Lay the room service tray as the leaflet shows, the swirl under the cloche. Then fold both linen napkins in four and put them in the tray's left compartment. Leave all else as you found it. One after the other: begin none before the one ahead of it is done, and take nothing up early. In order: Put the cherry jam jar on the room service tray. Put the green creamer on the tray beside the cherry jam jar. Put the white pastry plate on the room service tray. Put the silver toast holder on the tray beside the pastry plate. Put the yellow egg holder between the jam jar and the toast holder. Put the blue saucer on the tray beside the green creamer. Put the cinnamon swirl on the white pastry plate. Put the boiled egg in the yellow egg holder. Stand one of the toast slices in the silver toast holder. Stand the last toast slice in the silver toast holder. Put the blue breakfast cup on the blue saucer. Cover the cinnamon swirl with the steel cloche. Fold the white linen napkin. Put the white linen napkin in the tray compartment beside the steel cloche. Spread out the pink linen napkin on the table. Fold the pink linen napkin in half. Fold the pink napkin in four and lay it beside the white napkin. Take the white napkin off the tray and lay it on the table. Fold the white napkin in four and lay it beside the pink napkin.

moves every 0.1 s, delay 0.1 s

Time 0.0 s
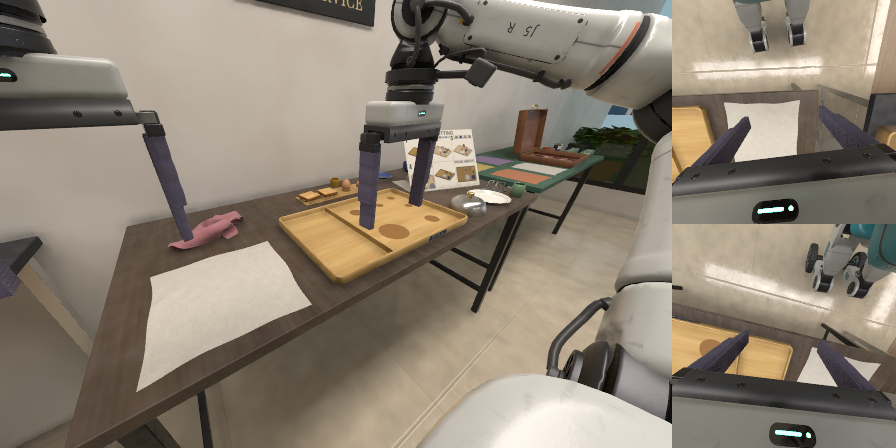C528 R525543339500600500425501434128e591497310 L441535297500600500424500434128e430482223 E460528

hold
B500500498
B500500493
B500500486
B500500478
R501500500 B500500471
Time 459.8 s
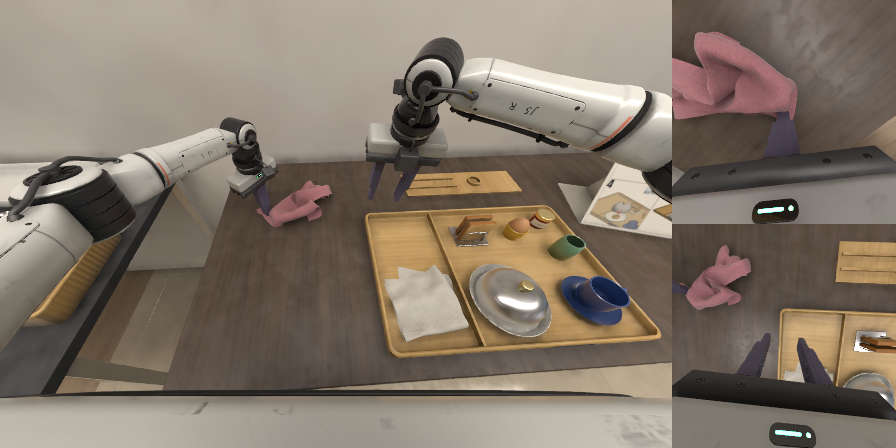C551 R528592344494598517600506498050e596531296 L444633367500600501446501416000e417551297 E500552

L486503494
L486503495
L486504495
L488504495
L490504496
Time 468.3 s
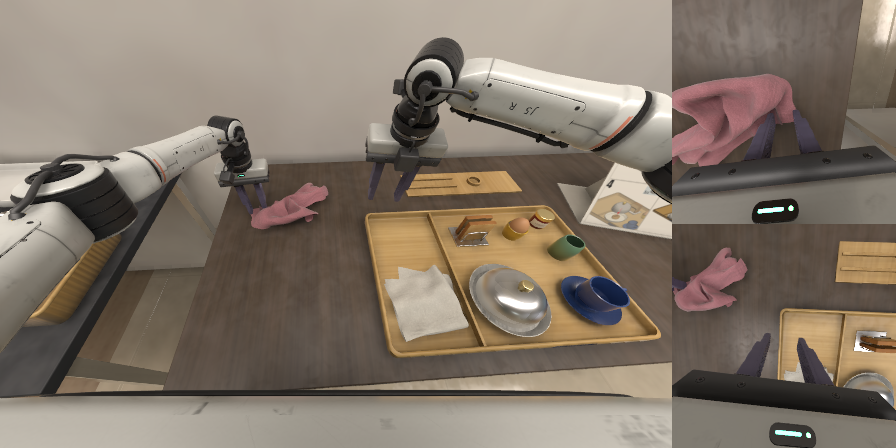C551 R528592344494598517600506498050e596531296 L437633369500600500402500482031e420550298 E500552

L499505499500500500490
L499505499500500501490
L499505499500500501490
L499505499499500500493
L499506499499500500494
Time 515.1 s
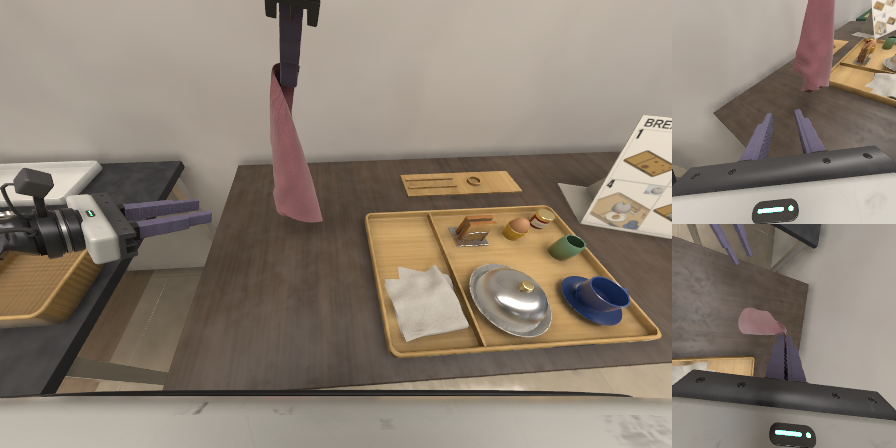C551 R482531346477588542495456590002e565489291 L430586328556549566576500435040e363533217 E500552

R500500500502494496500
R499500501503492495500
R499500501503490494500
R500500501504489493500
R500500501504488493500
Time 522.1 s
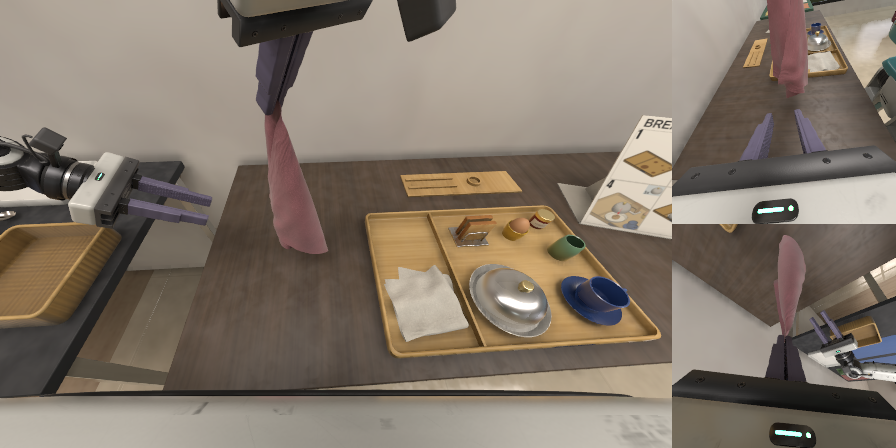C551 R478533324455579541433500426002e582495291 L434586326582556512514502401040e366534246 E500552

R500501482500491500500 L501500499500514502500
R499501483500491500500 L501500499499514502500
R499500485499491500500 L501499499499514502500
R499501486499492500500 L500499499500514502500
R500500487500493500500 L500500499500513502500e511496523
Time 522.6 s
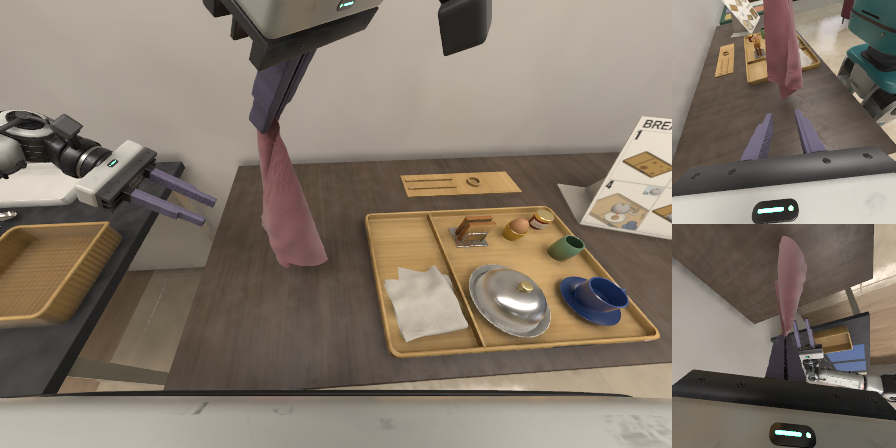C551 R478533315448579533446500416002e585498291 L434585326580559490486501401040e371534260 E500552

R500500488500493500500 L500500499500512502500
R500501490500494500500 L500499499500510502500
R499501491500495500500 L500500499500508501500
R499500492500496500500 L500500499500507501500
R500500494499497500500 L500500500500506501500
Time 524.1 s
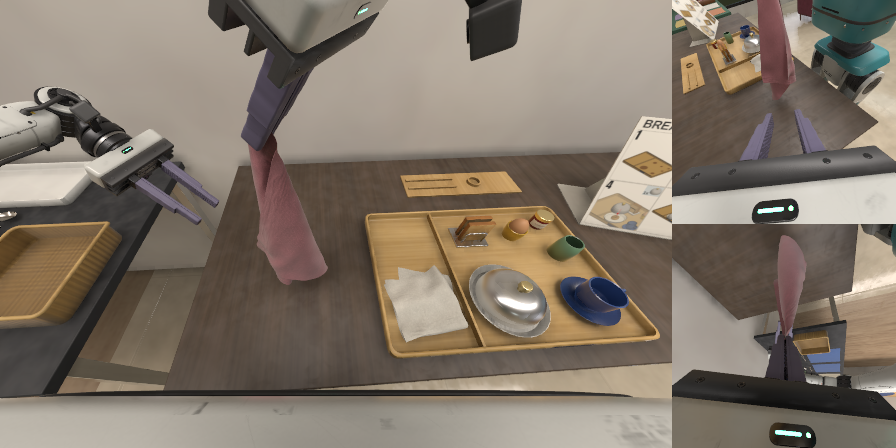C551 R477533308444579526458500409002e587500292 L434585325573562471463500407040e378533270 E500552

hold
L506500496499501498496
L513500492498503497500
L518500489498504496500
L522500487497504495500
L523500486497503494500
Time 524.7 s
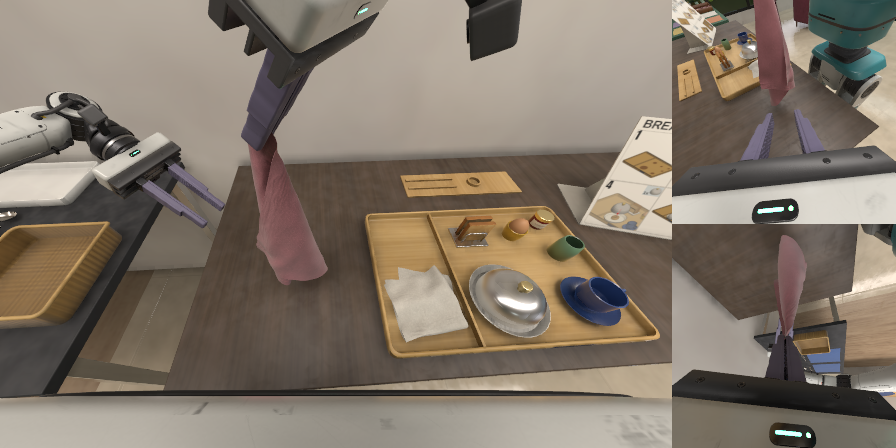C551 R477533308444579526458500409002e587500292 L440585321575557467459500409036e378535271 E500552

L523500486497504494500
L522499487497504495500e502502502
Re501498497 L521499488497504495500e503501504
L518499490498503496500
L515500491498502496500
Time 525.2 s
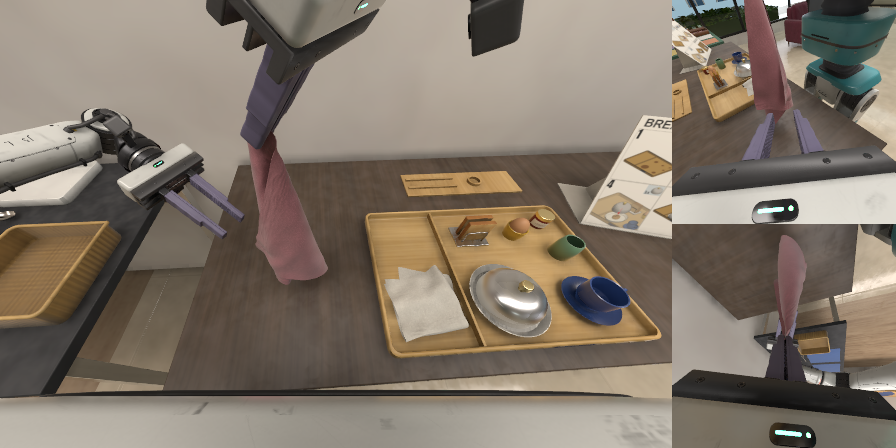C551 R477533308444579526458500409002e587498291 L453584314577548458453499412036e379536272 E500552

L511500492498502497500
L509500494499502498500
L506500497
L502500499500500499500
hold
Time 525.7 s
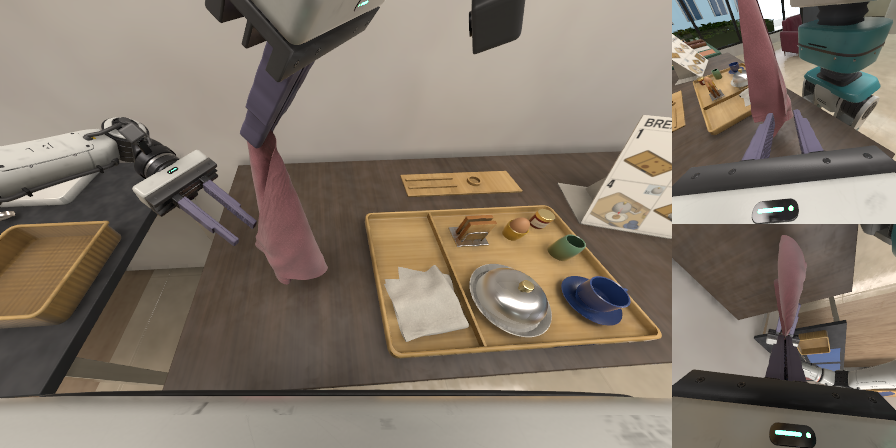C551 R477533308444579526458500409002e587498291 L458584311578544455450500413036e380537273 E500552

hold
hold
L504502498
L508504495
L511506492
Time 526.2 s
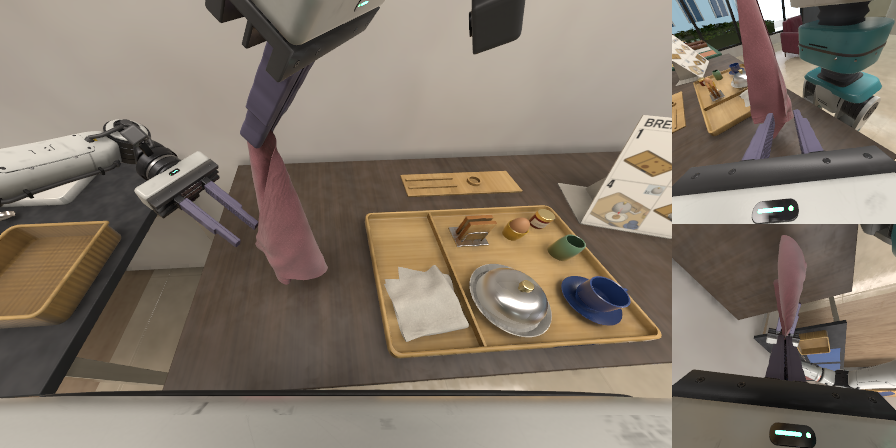C551 R477533308444579526458500409002e587498291 L459585310578544455450500413036e380537273 E500552

L512507491
L513508491
L512507492
L511506493
L509506494
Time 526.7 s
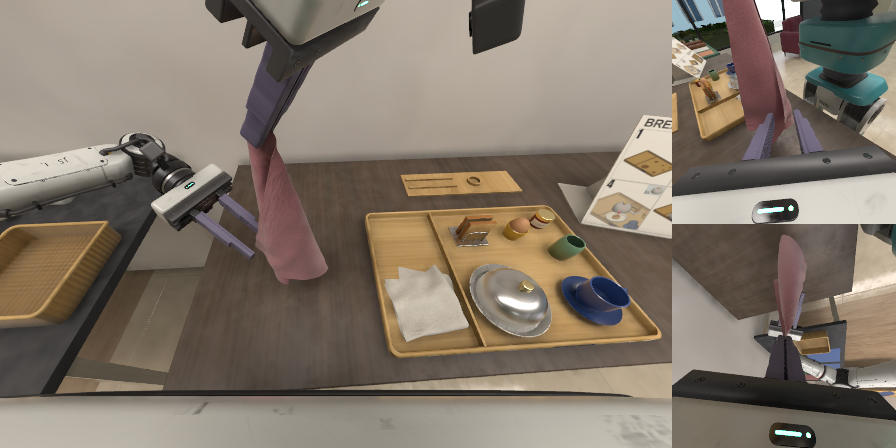C551 R477533308444579526458500409002e587498291 L466589306578544455450500413036e379539272 E500552

L508505495
L506503496
L503502498
L501501499
hold
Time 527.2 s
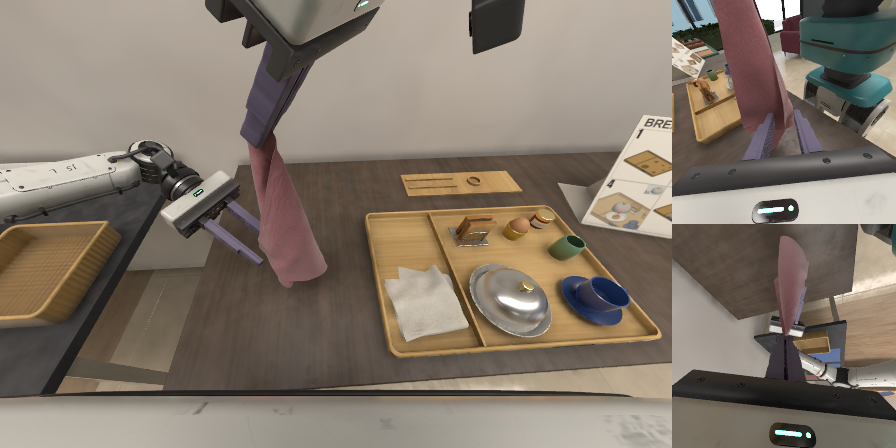C551 R477533308444579526458500409002e587498291 L469591304578544455450500413036e379540272 E500552

hold
hold
hold
hold
hold
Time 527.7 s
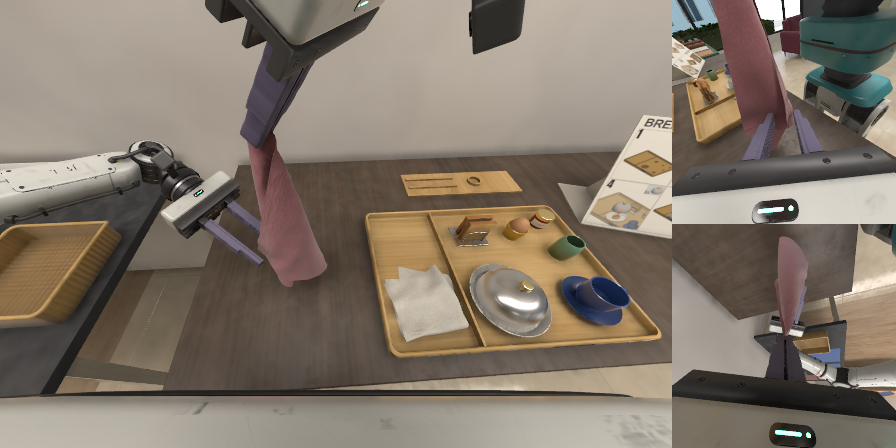C551 R477533308444579526458500409002e587498291 L469591304578544455450500413036e379540272 E500552

hold
hold
hold
hold
L500500500500500500464
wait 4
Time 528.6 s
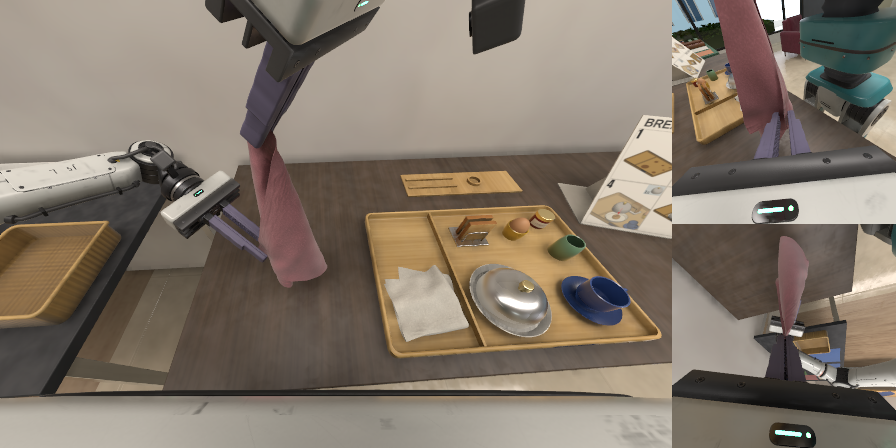C551 R477533308444579526458500409002e587498291 L469591304578544455450500413002e379540272 E500552

hold
hold
hold
hold
hold
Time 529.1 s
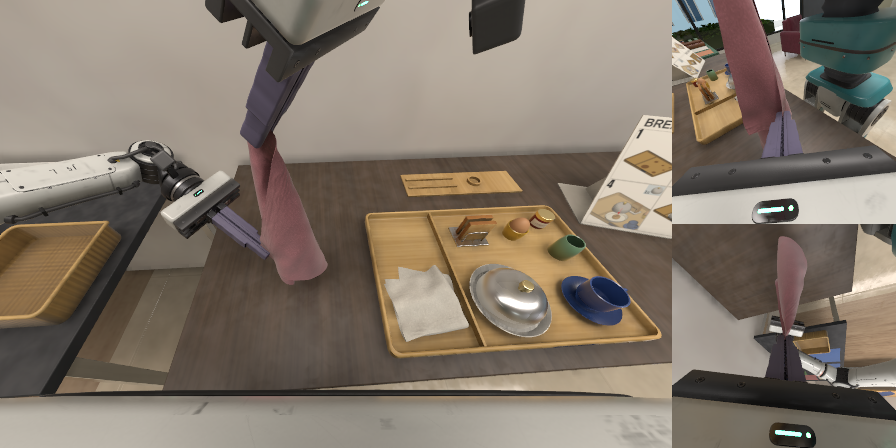C551 R477533308444579526458500409002e587498291 L469591304578544455450500413002e379540272 E500552

hold
hold
hold
hold
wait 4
R501501503499503500500 L497499502501499501500
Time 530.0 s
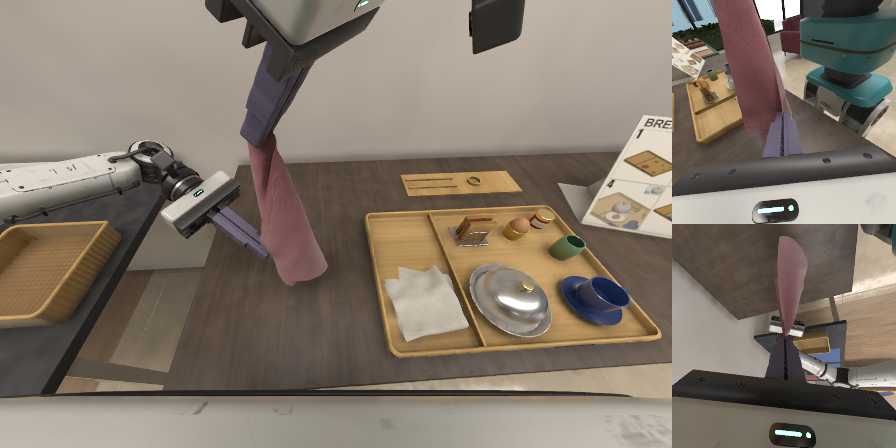C551 R477533308444579526458500409002e587498291 L469591304578544455450500413002e379540272 E500552

R501501505498506500500 L494498503501498502500
R501501506497508501500 L492497504502498503500
R501501507496509501500 L492497505502498503500
R502501508496509500500 L492496506502497503500
R502502508496510500500 L491496506502497503500
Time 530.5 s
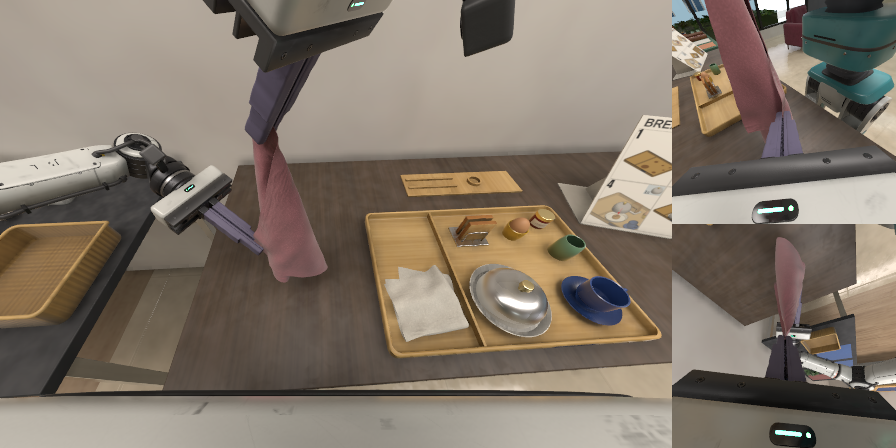C551 R478533312448580529445494417002e586497291 L465589306578549460454500411002e377537269 E500552

R502502508495511501500 L490496506503497503500e494491492
R502502509495511501500 L490496507503496504500
R502502510495512501500 L489496507503496504500
R502502510495512501500 L489496507503496504500
R503502510495513501500 L489495508503496504500
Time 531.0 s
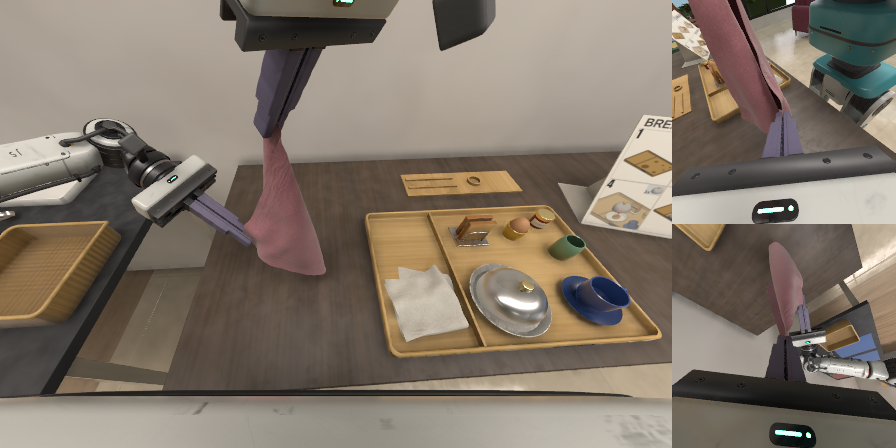C551 R479534317453583531429486431002e583495291 L459587310576556469461502408002e374534265 E500552

R504503510494513500500 L489494509503496505500
R503503511494513500500 L489494509503496505500
R503504511494514501500 L489494510503496505500
R503504511494515501500 L489494510503495504500
R504503512494515501500 L489494510504495505500
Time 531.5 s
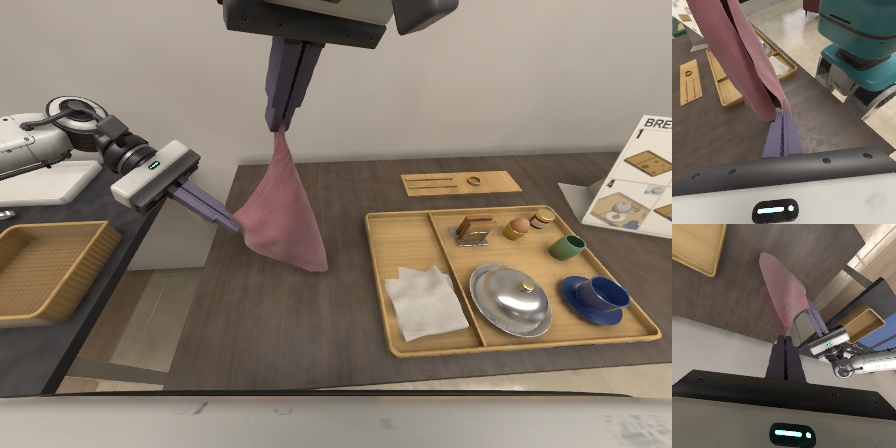C551 R481536323461586533414478455002e580494291 L453583315573565478468504405002e372531262 E500552

R504504511494515501500 L490494511504495505500
R504504511494515501500 L491493512503495505500
R504504512494515501500e492495500 L491493512503495505500
R504504512493515501500e492495500 L491492512504495505500
R505504512493516501500 L492492512504495505500
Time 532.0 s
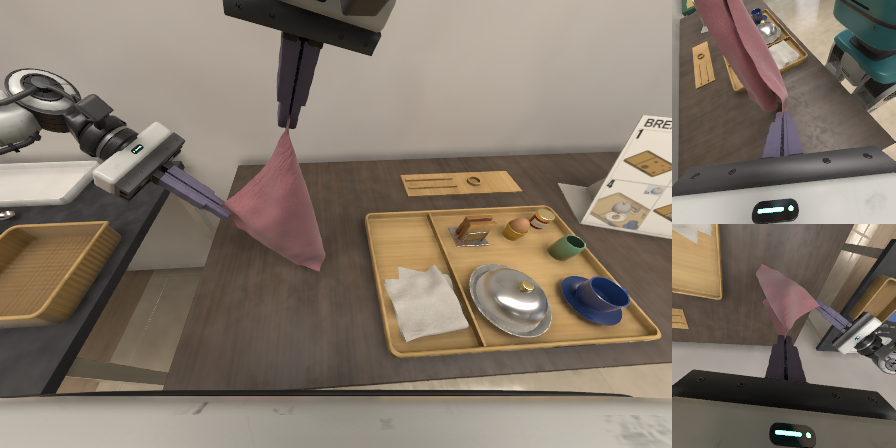C551 R483539329469589532405473484002e576492291 L447580321568573490476508403002e371528260 E500552

R505505512493516501500 L493493513504495506500
R504505512493516501500 L495492513504495506500
R505505512494516501500 L496492514504495506500
R505505513496517501500 L496492514504495506500
R505505513497517502500 L496492514503495508500
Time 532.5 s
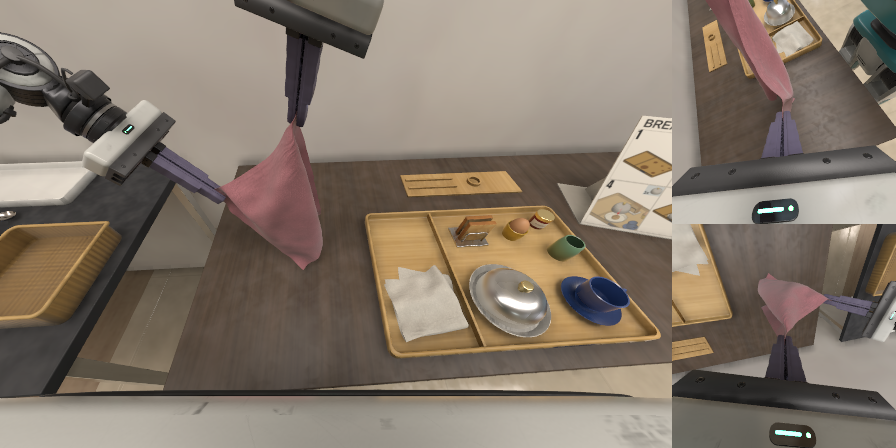C551 R486542336477593529406471517002e571492292 L444576329560580501484513402002e372525260 E500552

R505504513497517503500 L496491514502495509500
R505505513497518503500 L496491514502495509500
R505505513498518502500 L495492514503495508500
R505505513498517502500 L495492514503495508500e507487507
R505505513498517502500 L496491514502496508500
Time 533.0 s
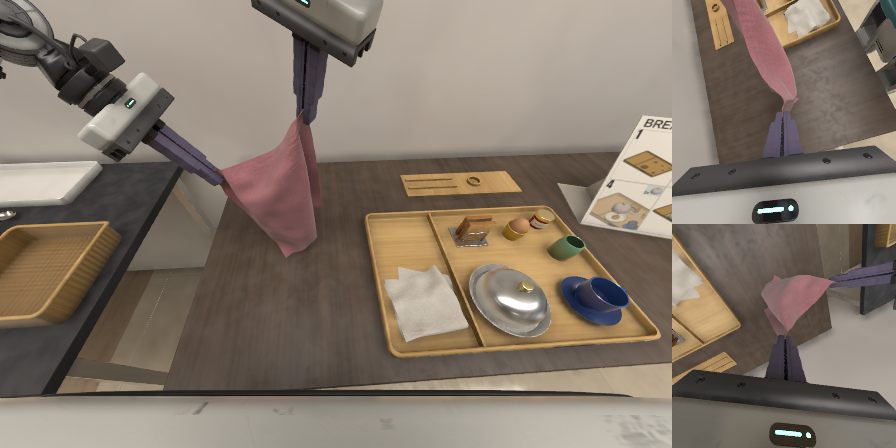C551 R489544344483594531420469552002e568492293 L442570337544589510492516402002e375519264 E500552

R505506513498517502500 L497490514502496508500
R505506513498516502500 L496491514502495508500
R506506512498516502500 L495491514503495508500
R506506511498516503500 L496491514503496508500
R506506511498515503500 L497491514502496508500
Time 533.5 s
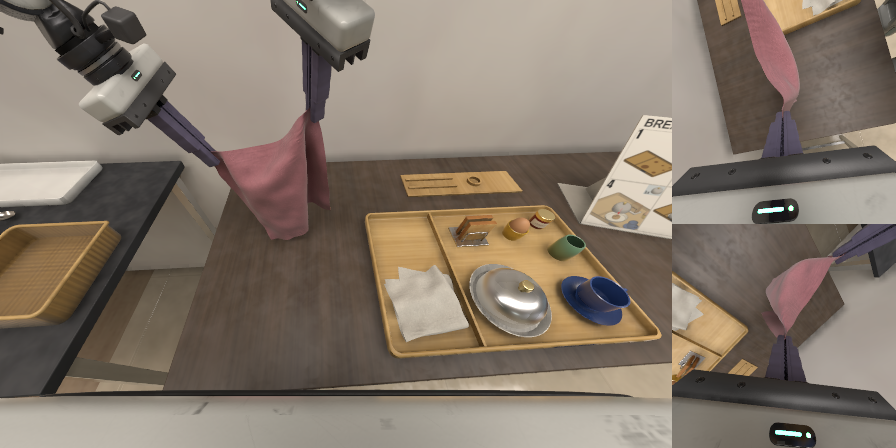C551 R491547350489594531439468573002e564494293 L439565344531594517497518402002e380513269 E500552

R505506512497515502500e491500501 L497491513502496508500
R505506511497515502500 L497491513502496507500
R505505510498514502500 L496491512502496507500
R505506510499513502500 L497492512502497507500
R505505510499513501500 L498492512502497506500
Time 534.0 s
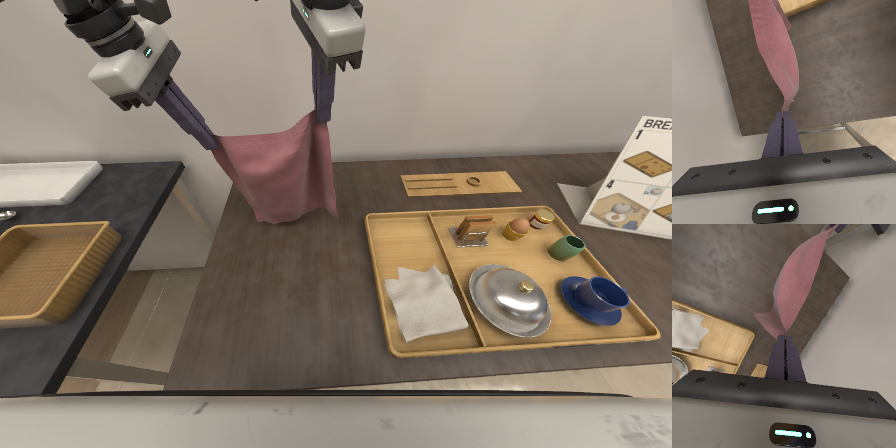C551 R494551356493595529463470588002e560495294 L438561351516596521501521402002e386507274 E500552

R504505509498513501500 L497492512502496506500
R504505509498512502500 L497492510502497506500
R505505508499511502500 L498492510502497506500
R505505508499510501500 L499493510502497505500
R504504507499510501500 L499494509502498505500
